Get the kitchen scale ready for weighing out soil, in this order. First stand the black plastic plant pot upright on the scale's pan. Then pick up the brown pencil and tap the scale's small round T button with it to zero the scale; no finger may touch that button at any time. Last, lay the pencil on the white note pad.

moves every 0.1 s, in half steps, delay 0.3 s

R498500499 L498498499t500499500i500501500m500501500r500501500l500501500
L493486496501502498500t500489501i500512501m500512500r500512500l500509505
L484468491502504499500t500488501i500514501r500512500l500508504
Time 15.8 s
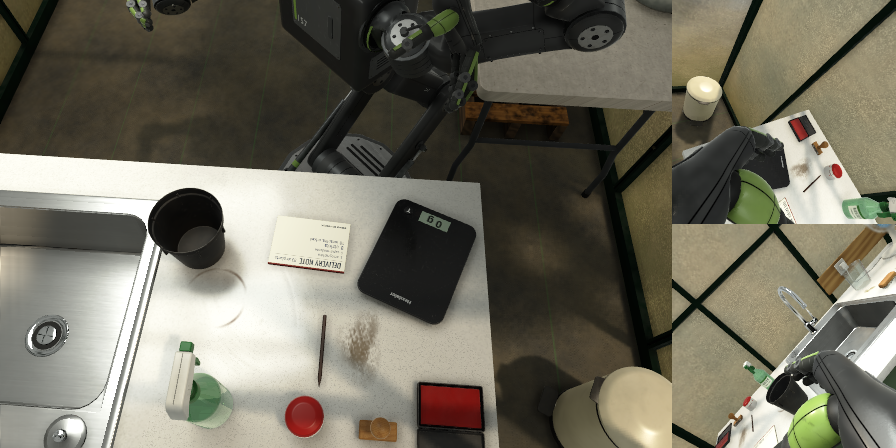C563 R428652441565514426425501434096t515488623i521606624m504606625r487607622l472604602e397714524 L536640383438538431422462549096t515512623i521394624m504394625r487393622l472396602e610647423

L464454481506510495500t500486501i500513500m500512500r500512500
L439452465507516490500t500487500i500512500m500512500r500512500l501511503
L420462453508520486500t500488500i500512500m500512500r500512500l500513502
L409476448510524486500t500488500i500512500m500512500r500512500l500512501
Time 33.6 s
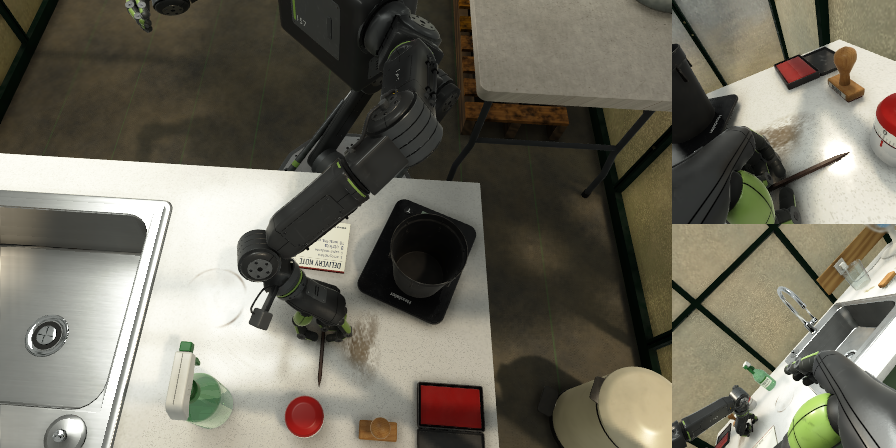C563 R428652441565514426425501434096t515488623i521606624m504606625r487607622l472604602e397714524 L496723305498594466400500507003t518467606i518441608m506457575r490460566l479461560e527646363

Li501504500
Lt500498500i500501500m500500499r500500499
Lt500495499i500502498m500500497r500500497l500500498
Lt500494499i500503498l501500497
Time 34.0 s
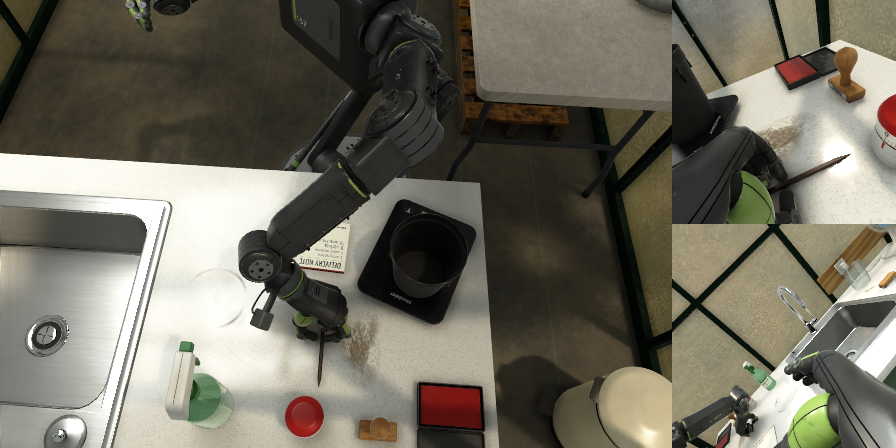C563 R428652441565514426425501434096t515488623i521606624m504606625r487607622l472604602e397714524 L497723305498594466400500507003t518470606i519447607m506457575r490460566l479461560e527646363

L501498502i501504498m500500497r500500497
L501492502t500496499i501504499m500500497r500500497l501499497
L501484502m500500497r500500497
L501476502t500498499i500503499m500500497r500500497l500500498
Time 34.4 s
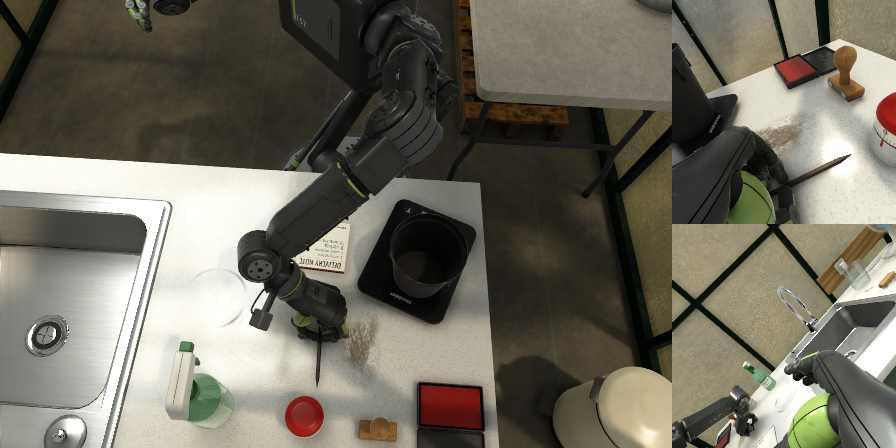C563 R427652441565514426425501434096t515488623i521606624m504606625r487607622l472604602e397714524 L496723305498594466400500507000t518465605i519449607m507457572r491460564l479461557e527646363

L501472502t500499500m500500497r499499498l500499498
L502466501m500499498
L500464500r499498500l500499500
L499474502t500499499m500500501
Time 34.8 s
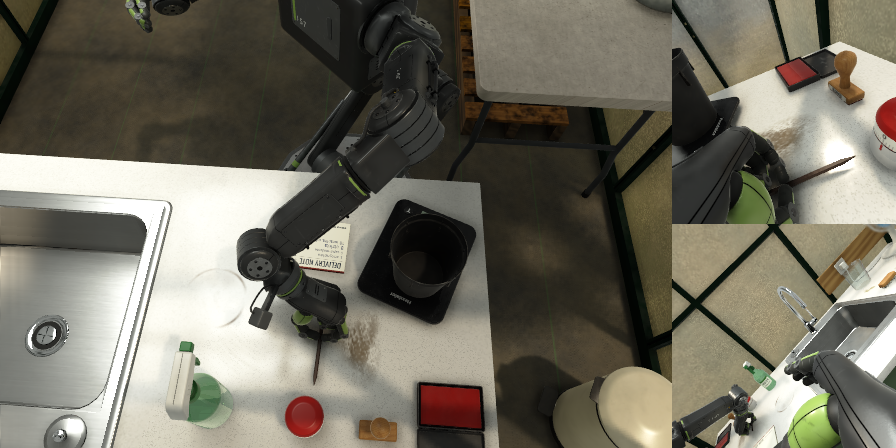C563 R428652441565514426425501434096t515488623i521606624m504606625r487607622l472604602e397714524 L496721305498594466400500507000t518465606i520449608m507457568r491460561l479460555e527645364

hold
hold
hold
R501494502 L501494502
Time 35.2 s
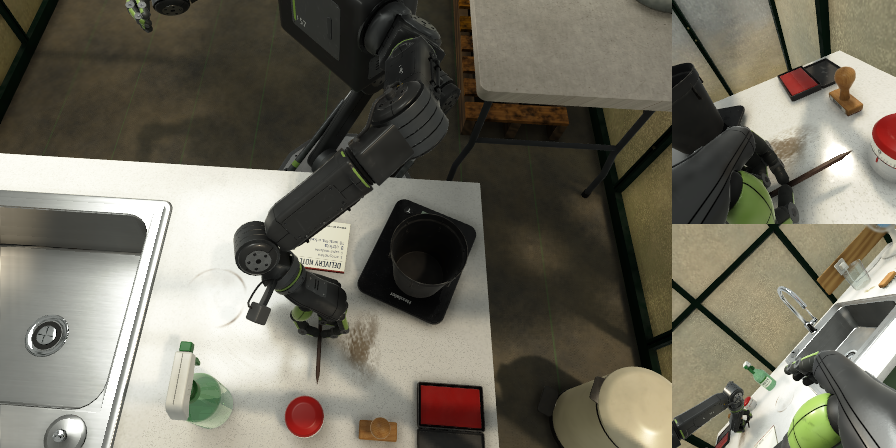C563 R428652441565514426425501434096t515488623i521606624m504606625r487607622l472604602e397714524 L496715305498594466400500507000t518465606i519449608m507456567r490459560l479459554e528642365

R501484502e501488498 L501484502e503492497
R501472502e502474501 L502470501e501478496
R501458502e500460500 L502458501e498462499
R501450502e495450496 L501448502e499456502
